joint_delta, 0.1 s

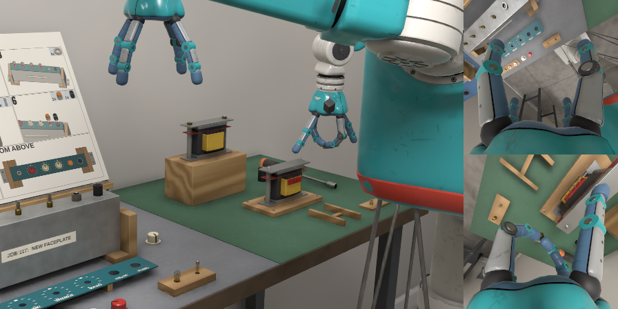R joints 78 83 -101 118 -94 59 -106, 374 -379 976, 1 0 -100, 92 -40 1, 5, tips 0 -10 111, 88 0 115, 0 9 112, -89 0 114. L joints 92 54 -68 103 -77 96 -21, 436 174 1190, 0 0 -100, 0 -100 0, 126, tips 0 73 123, 73 0 123, 0 -73 123, -73 0 123. Torso joints 562. Base. Camera -133 969 1324, 47 -85 -25, -87 -49 3

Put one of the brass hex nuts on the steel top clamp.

R517468502453532508294496t500502499i504500497m500496498r501500500 L500499500499500500500500 B500500500
